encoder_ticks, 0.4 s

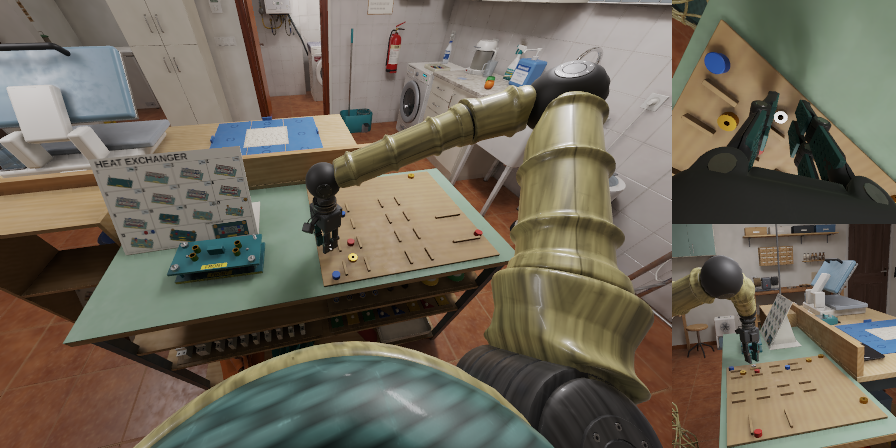R joints 119 45 55 129 -82 -68 -32, 562 -149 53, 0 0 -100, 95 30 0, 25. Torso joints 607. Base. Head -19 46. Camera 126 -27 597, 66 -23 -71, -33 -94 0
3400,2565,2676,3515,1115,1276,1688,25,607,0,0,2048,1828,2567

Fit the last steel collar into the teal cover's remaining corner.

3378,2560,2665,3513,1085,1294,1699,25,608,0,0,2048,1829,2567
